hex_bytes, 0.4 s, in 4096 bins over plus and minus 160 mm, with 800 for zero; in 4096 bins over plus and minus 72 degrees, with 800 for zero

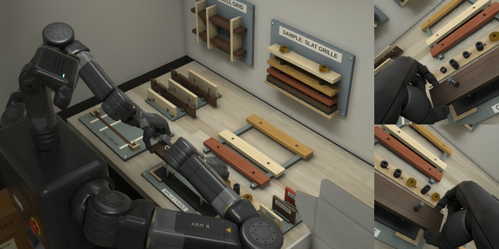R 3 1073 1114, -3 100 4, 79 0 62, 22, tips 15 22 124, 15 71 125, 7 45 63, -10 42 56, -22 41 51. L -151 1074 1308, 3 100 -4, -78 0 -62, 21, tips 15 -22 124, 15 -72 126, 6 -45 63, -10 -43 56, -22 -42 51. Base. Camera 2040, -3 61 80, 100 6 0

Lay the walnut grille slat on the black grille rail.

7DB80AB5D800800800EE58008008008008008008008008008008008008008008007D17FDB5B800800800F0F800800800800800800800800800800800800800800800800800800
